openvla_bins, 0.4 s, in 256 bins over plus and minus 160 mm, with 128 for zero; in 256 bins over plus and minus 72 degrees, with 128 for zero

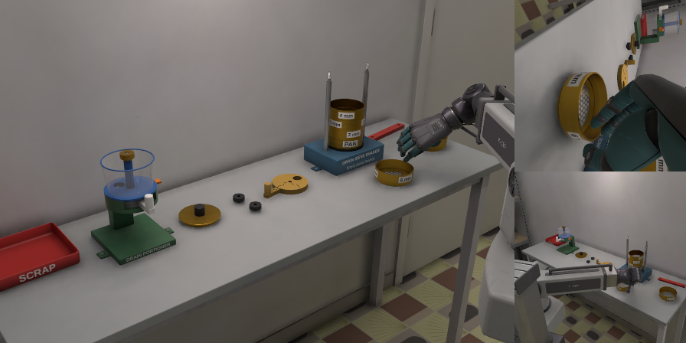R 419 -45 1703, -33 48 81, -83 25 -49, 19, tips 15 30 122, 21 65 123, 4 65 122, -12 66 119, -28 67 108. Camera 765, 0 -90 -44

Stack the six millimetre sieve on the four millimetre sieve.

126 149 137 128 128 128 28 129 135 126 128 123 127 128 126 127 128 126 128 128 126 128
